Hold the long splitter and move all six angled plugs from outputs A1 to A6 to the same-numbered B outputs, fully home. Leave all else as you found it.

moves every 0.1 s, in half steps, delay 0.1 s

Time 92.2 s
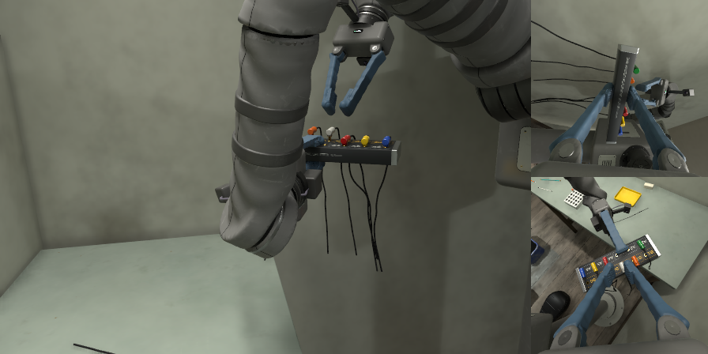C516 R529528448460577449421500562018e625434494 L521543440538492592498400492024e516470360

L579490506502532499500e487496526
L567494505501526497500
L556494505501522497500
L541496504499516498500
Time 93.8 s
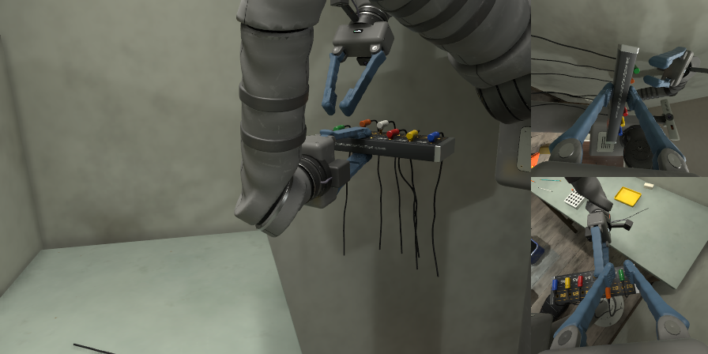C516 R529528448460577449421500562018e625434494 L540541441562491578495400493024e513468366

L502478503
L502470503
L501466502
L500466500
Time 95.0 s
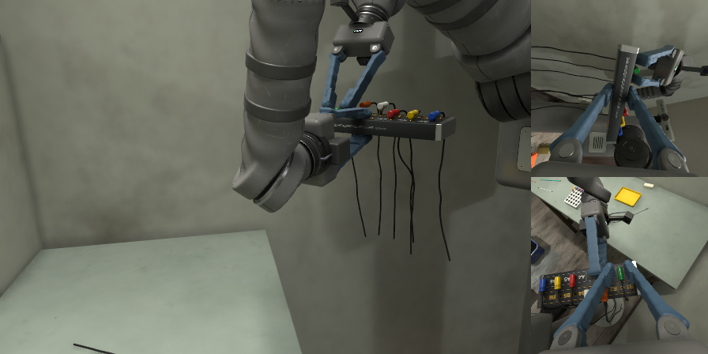C516 R529528448460576449421500562018e625434494 L540533442562492578495400494024e518461367

hold
hold
hold
R500500500500500500482 L503498501
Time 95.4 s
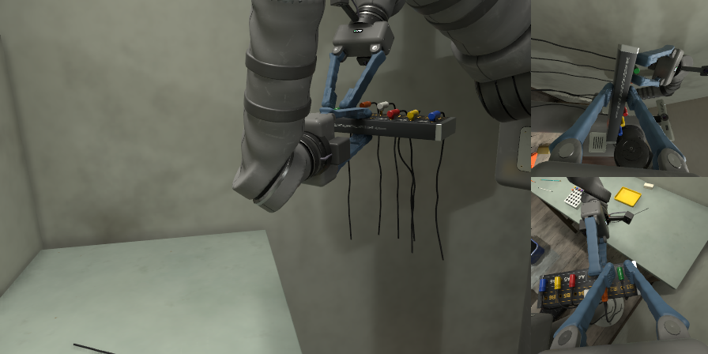C516 R529528448460577449421500562018e625434494 L540533442562492578495400494024e518461367

hold
hold
L501498502
hold
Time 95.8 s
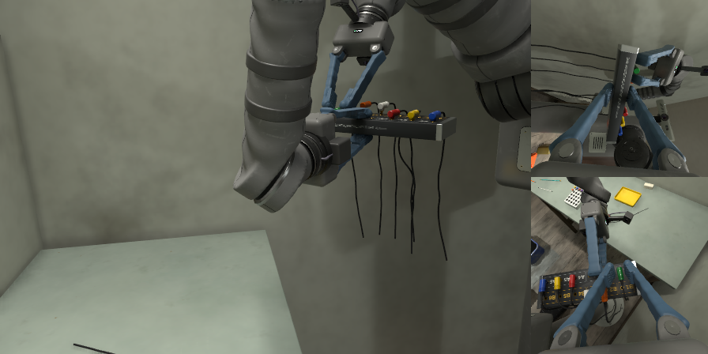C516 R529528448460577449421500562018e625434494 L540533442561492578495400494024e518461367

hold
L500502500
L500504500
L500508500
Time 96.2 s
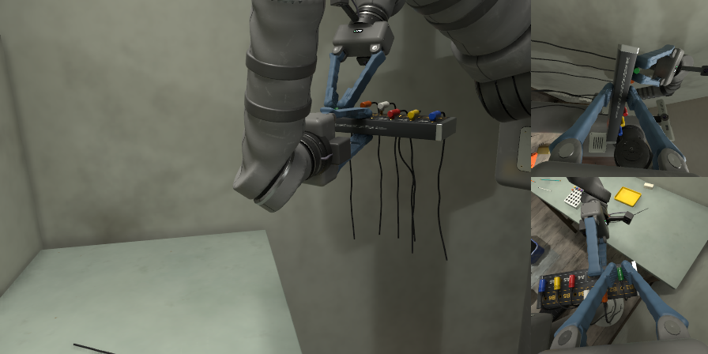C516 R529528448460577449421500562009e625434494 L540533442562492578495400493024e518461367

L500512500
L500516500
L500520500
L500524500
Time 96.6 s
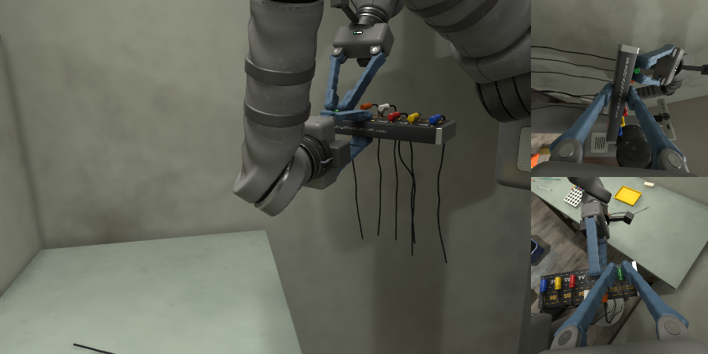C516 R529529448461577450421500562009e624434494 L540534442562491578496400492024e517462366

L500526500e484516509
L500526500
L500520500
L499514498
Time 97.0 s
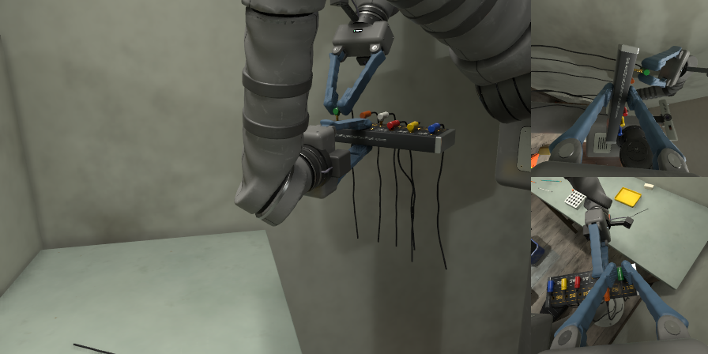C516 R529527448460576449421500562009e625434494 L540538442561492578495400493024e515465367

L496510493
L490506487
R500502500 L484502479
L478496473
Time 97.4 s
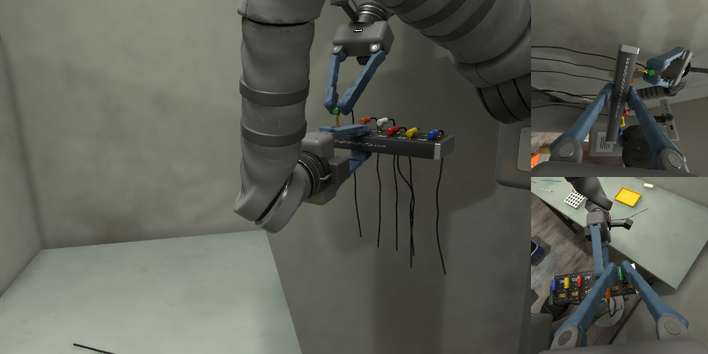C516 R529527448460576449421500562009e625434494 L539540441562492578495400493024e514467367

L476494470
L478492473
L484490479
L490492487
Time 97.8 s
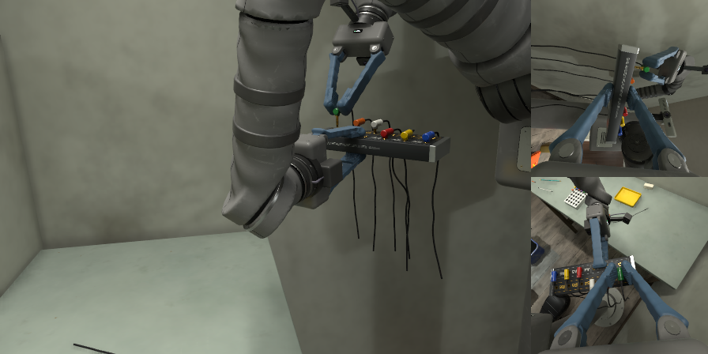C516 R529528448460576449421500562009e625434494 L536540437561492578495400494024e515466365

hold
hold
hold
hold
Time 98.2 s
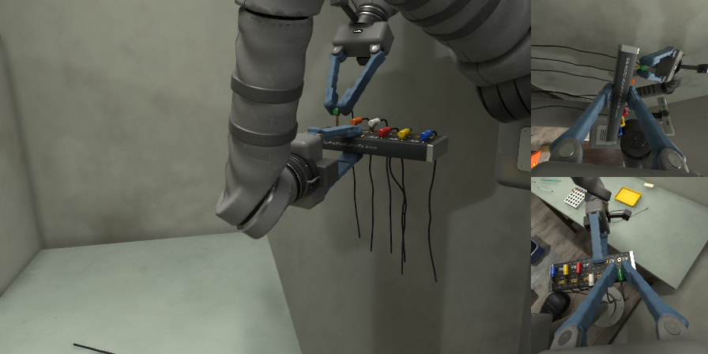C516 R529528448460577449421500562009e625434494 L534539435562492578495400493024e516466365

hold
hold
hold
hold
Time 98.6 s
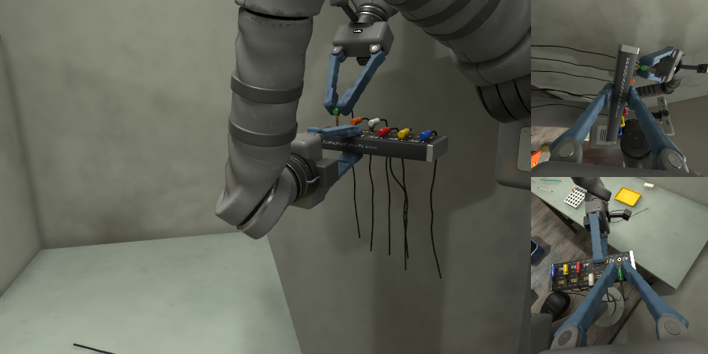C516 R529528448460577449421500562009e625434494 L534539435562492578495400493024e516466365

hold
hold
hold
hold
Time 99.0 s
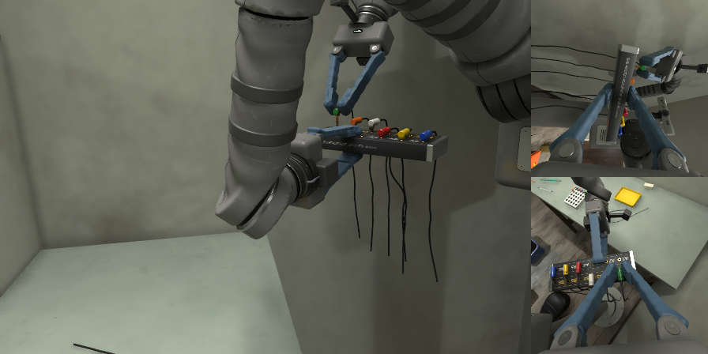C516 R529528448460577449421500562009e625434494 L534539435562492578495400493024e516466365

hold
hold
L500498500501502497500
L501496502502502496500
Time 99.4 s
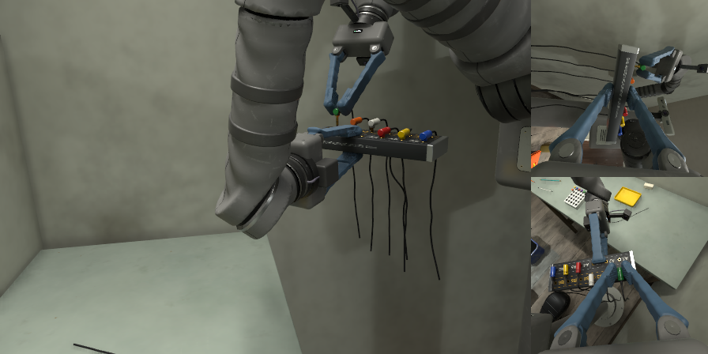C516 R529528448460577449421500562009e625434494 L534539435562492578495400493024e516466365

L501494502
L501492502502500496500
L500490500
L500490500
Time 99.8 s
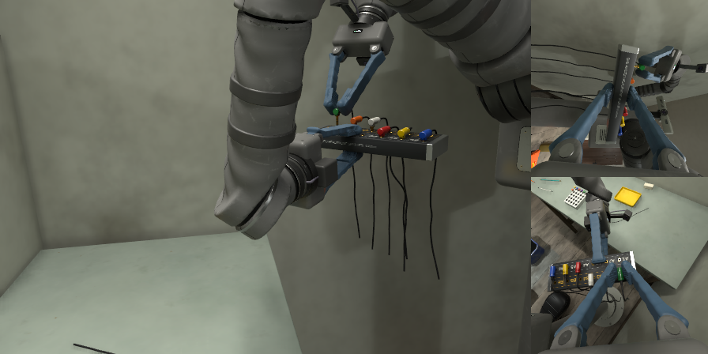C516 R529528448460577449421500562009e625434494 L535538436562490578494400492024e515467364

L500492500
hold
hold
hold
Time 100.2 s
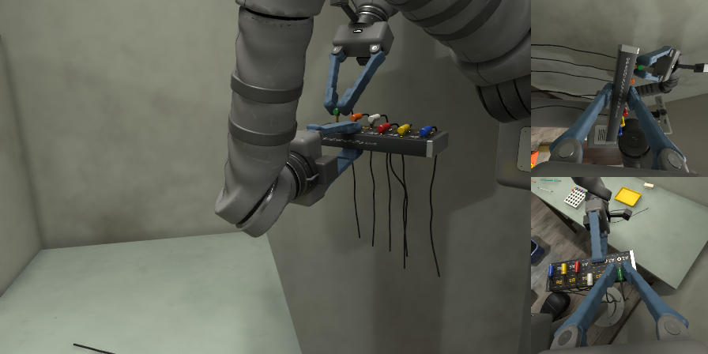C516 R529528448460577449421500562009e625434494 L535537436562490578494401492024e516466364

hold
hold
L500496500
L500492500
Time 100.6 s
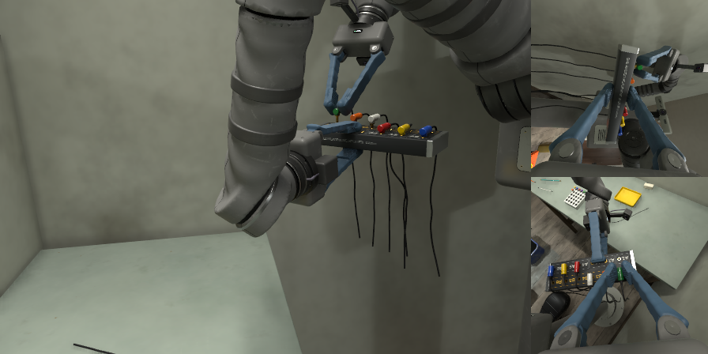C516 R529528448460577449421500562009e625434494 L535537435562490578494401492024e516466364

L500490500
L502490499
L502490499
L502490499
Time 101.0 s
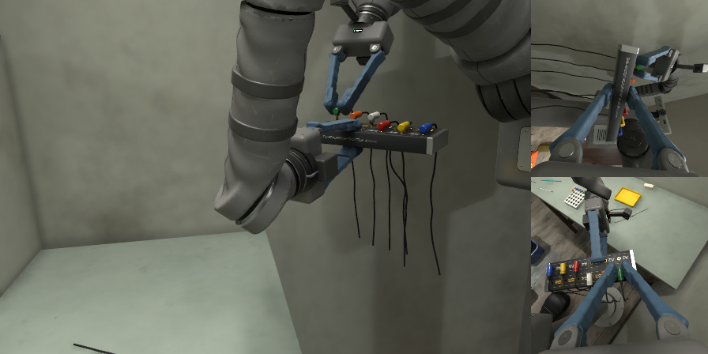C516 R529527448460576449421500562009e625434494 L534536435562490578494400493024e517465364

L501488502
L501488502
L501488502
hold
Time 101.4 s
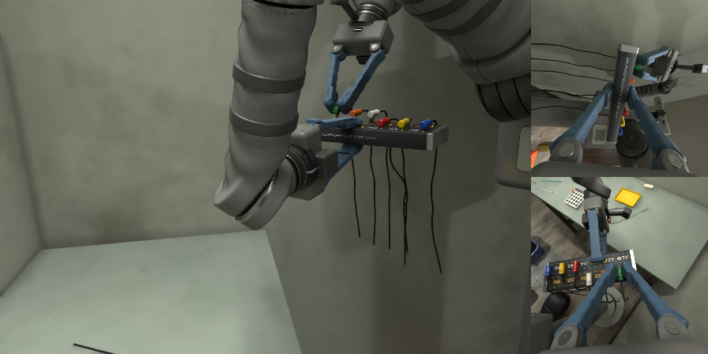C516 R529527448460576449421500562009e625434494 L534535435562491578493400494024e517464365

R500500500 L500500500502500499500
hold
hold
hold
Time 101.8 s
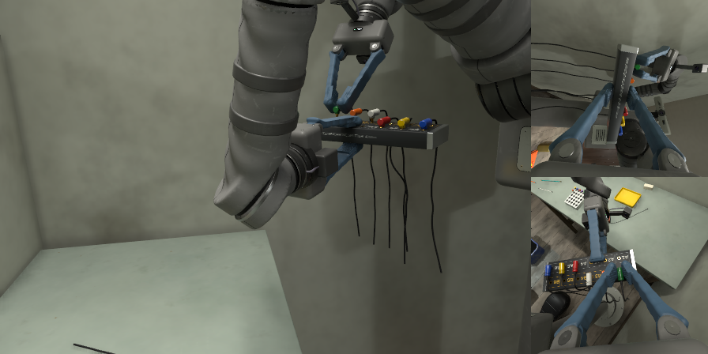C516 R529527448460576449421500562009e625434494 L534535436562491578494400493024e517464365

L500500500499500498500
hold
L500498500
L500496500
L500494500502500499500
L500490500
L500490500
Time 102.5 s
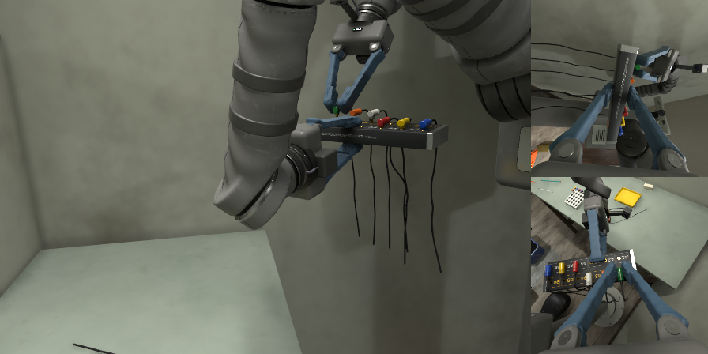C516 R529527448460576449421500562009e625434494 L534535435562491578494400493024e517464365

L500488500
hold
L500490500
L503490501
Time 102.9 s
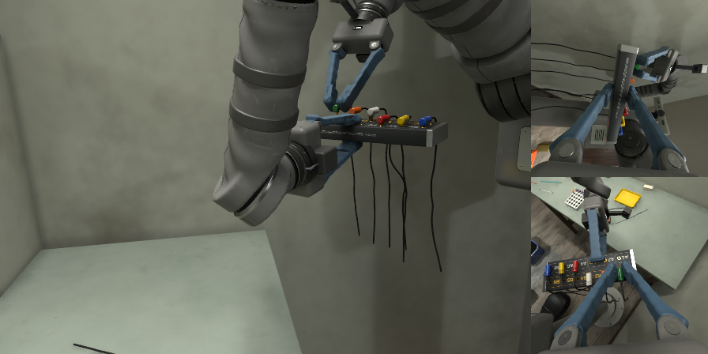C516 R529526448460576449421500562009e625433494 L534534435562491578493400494024e518463365

hold
hold
L500496500
hold
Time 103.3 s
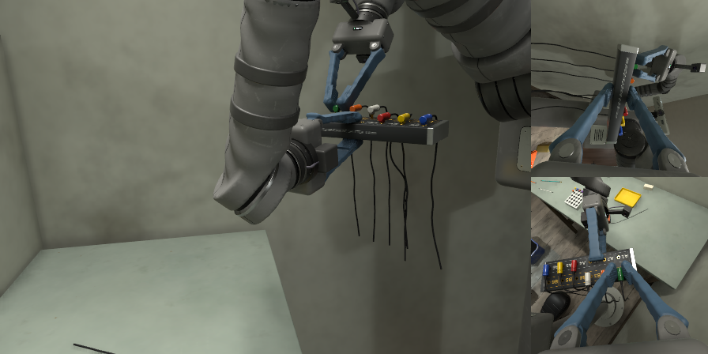C516 R529526448460576449421500562009e625433494 L534533435562491578494400493024e518462364

hold
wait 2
L501502502
L501506502
hold
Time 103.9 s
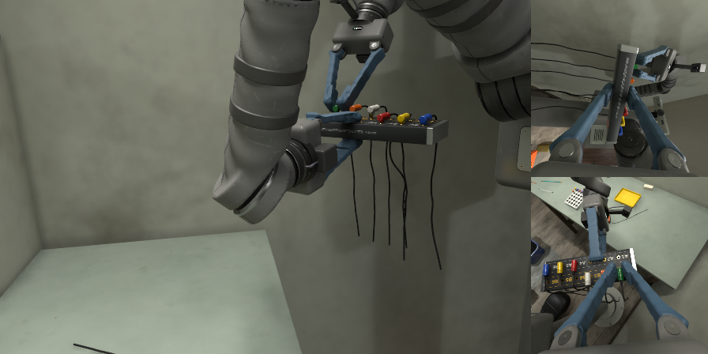C516 R529526448460576449421500562009e625434494 L534533435562491578494400493024e518462364

R500502500500500500510
R500500500500500500509
hold
hold
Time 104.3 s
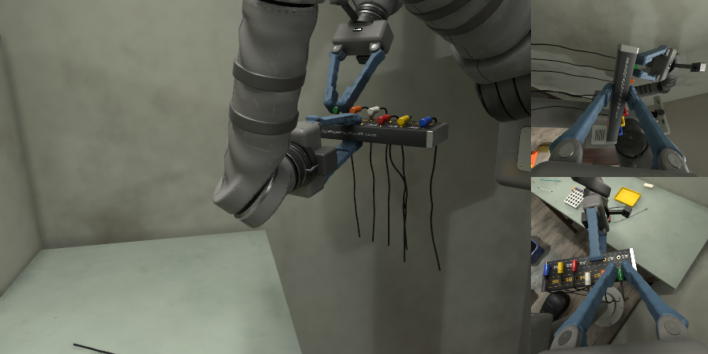C516 R529527448460577449421500562009e625434494 L534534436562490578494401492024e518463364

hold
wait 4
L502500499
L502504499
L502510499
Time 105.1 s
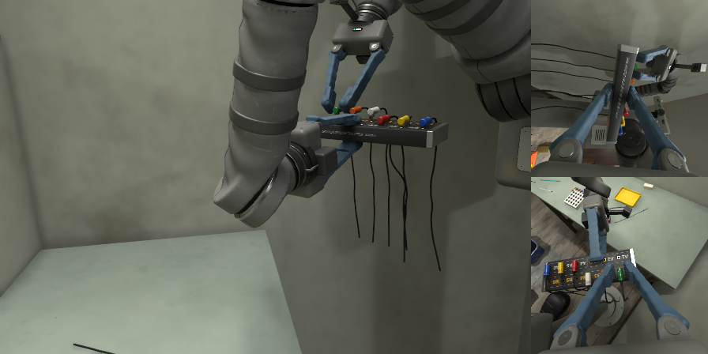C516 R529527448460577449421500562018e625434494 L534534436562490578494400492024e518463364

L500516500
L500522500
L498524501
L495520507
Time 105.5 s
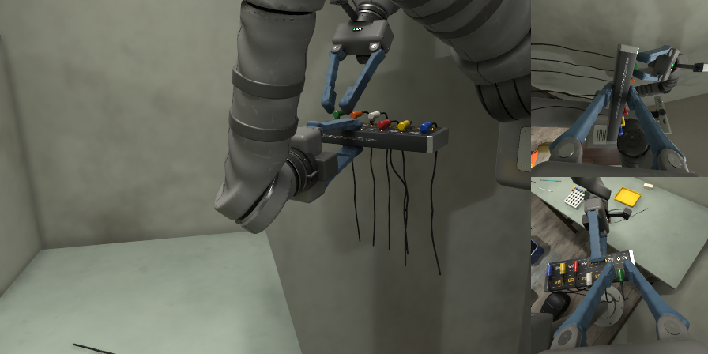C516 R529527448460577449421500562018e625434494 L535537435562490578494401492024e516465364

L488516519
L477510536498500501500
L466504554
L456502569496500500500e480518518
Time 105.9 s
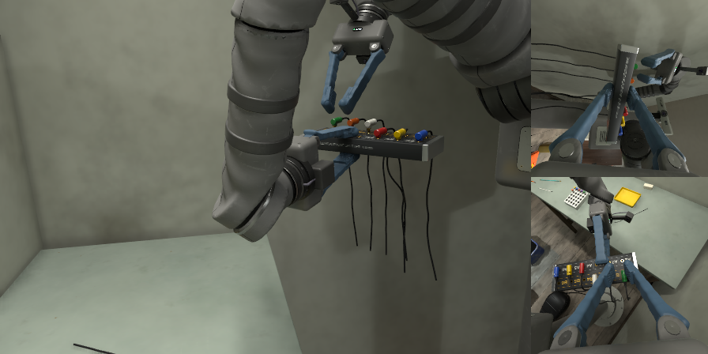C516 R529527448460577449421500562018e625434494 L533540438562490578494400492024e514469364

L451500576
L450500577496500500500
L450498574
L459492560
